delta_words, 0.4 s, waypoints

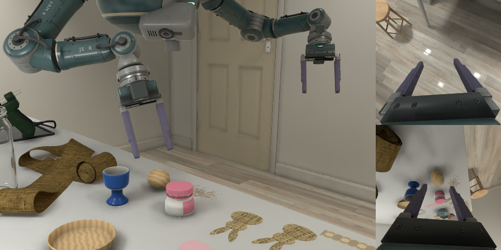R -73 230 766, 27 89 -38, 95 -18 24, 58. L 388 155 1124, -8 86 -50, -98 4 21, 80. Camera 311, 0 23 97, 100 0 0

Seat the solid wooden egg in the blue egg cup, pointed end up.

R away 2 tipnear 16 ccw 16 tipleft 2 L right 0
